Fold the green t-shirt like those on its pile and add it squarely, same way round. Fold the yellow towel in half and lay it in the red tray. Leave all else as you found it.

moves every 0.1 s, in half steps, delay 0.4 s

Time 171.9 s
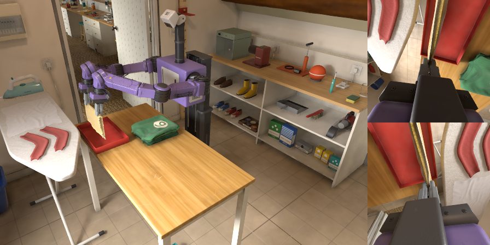C530 R354691630484598488422480440007e384667712 L380691595484598487577521560008e471654593

R488500491497498505500 L486500489497500503500
R482500488 L481502486495500505500
R478502487497500505500 L479504485495500505500
R479504485497500505500 L477504485495500505500
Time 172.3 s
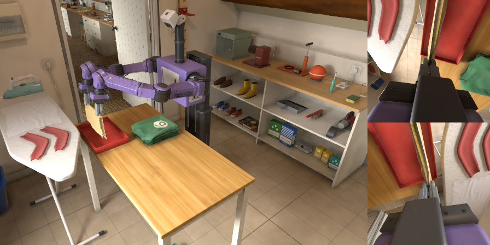C530 R354691630484598488422480440007e384667712 L380691595484598487577521560008e471654593

R477504485496500507500e506510489 L477506485497500505500
R477506485494500507500 L477506483495500505500
R479510485494500507500 L479510485495500505500
R479512485 L479512483494500507500
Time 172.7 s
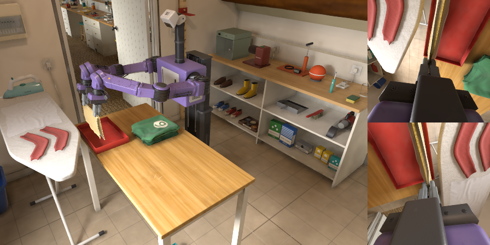C530 R351691628482597486423477440007e385667711 L377691593482597485577524559008e470654594

R480514488496500507500 L481514486
R482514488495500505500 L482514488494500507500
R484516488494500507500 L484516488
R484522490 L486522491495500505500
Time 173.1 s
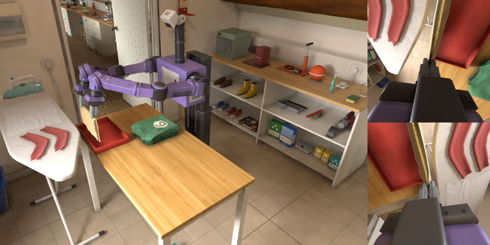C530 R347693625478596484424473441007e385668709 L373693590479596483576527559008e468655597

R485528493497500505500 L488528491497500505500
R489534494497500505500 L490534492497500505500e499520496
R491536494497500505500e501526506 L491536492e499524494
R498534500495500505500 L497534497497500505500e502524488
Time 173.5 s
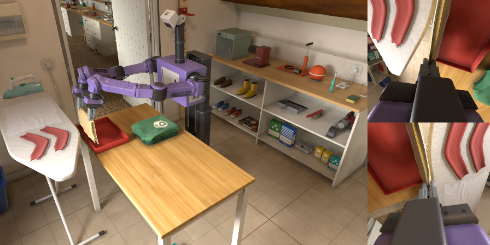C530 R344695623476595482425469442007e386669708 L370695588476595481575531558008e467656599

R503530505495500505500 L503530503495500505500
R514526513495500505500 L514526511494500507500
R523524519496500507500 L523522517494500507500
R528522522496500507500 L530522521494500507500
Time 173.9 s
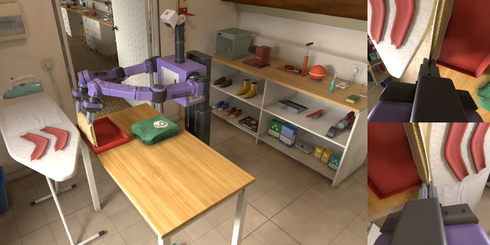C530 R342701622473594480426467442007e386671708 L368701587474594480575533558008e466658599

R530522523494500507500 L532524523495500505500
R528522522495500505500 L530524523495500505500
R526526522495500505500e498526538 L526526520495500505500e523516470
R524526521497500505500 L524526520497500505500e523520476
